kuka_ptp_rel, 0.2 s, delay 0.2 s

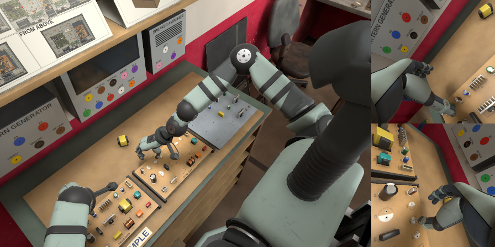R joints 111 10 49 101 25 15 -41, 509 31 79, 2 1 -100, 77 63 2, 39, tips 12 13 104, 20 65 105, 6 65 105, -8 34 55. L joints 137 57 35 116 45 14 -39, 508 302 156, 0 0 -100, -100 0 0, 81, tips 13 10 103, 18 -89 104, 3 -89 105, -11 -90 102. Torso joints 708. Base. Camera 93 338 904, 40 -49 -78, -75 -66 3

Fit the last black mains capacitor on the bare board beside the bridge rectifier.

R: PTP_REL {A1 0.81, A2 7.93, A3 -3.19, A4 -0.71, A5 -3.35, A6 -6.20, A7 -9.98}
R: GRIP(39.2)
